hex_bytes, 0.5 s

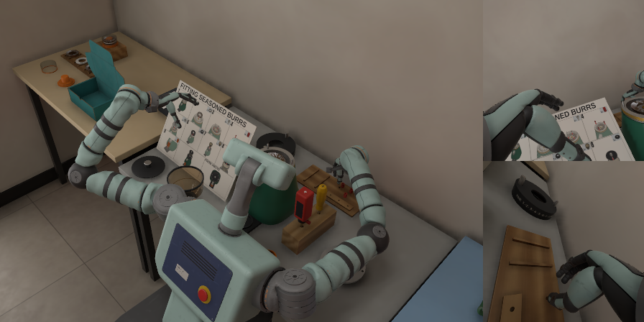R 363 1138 1220, 0 100 0, 1 0 100, 26, tips 13 20 104, 20 58 105, 5 58 105. L -170 862 1225, 62 78 -3, -51 37 -78, 81, tips 13 10 103, 18 -89 104, 3 -89 105. Base. Camera 1193, 1 66 76, 100 -1 0

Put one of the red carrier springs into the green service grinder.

6875F080F7F37F1566AD7800800800800800800800800800804801800800800800000800800800800800800800800800800800800
